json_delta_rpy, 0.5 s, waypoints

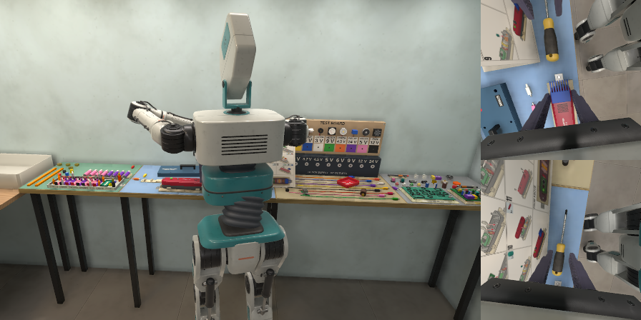R 331 -79 90, -1 0 -100, -95 30 0, 42. L 375 97 71, 0 0 -100, -96 27 0, 53. Base. Camera -1049 264 712, 91 -23 -35, -24 -97 2

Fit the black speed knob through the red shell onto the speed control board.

{"right": {"position": {"x": -12.6, "y": -58.7, "z": 0.1}, "rotation": {"roll": 1.4, "pitch": 0.2, "yaw": 14.4}, "grip": 0.20}, "left": {"position": {"x": 0.3, "y": 0.5, "z": 17.3}, "rotation": {"roll": 0.4, "pitch": 0.1, "yaw": 0.0}}}
